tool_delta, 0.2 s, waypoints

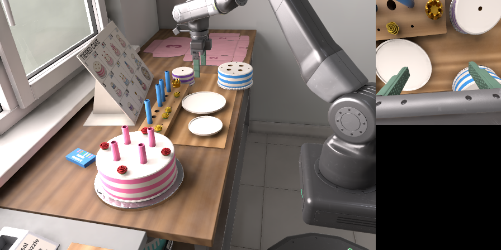R 21 497 1200, 0 100 0, 23 0 97, 110. Base. Camera 612, -3 53 84, 100 6 0

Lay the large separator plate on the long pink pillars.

R522452509500500500500 B500500500
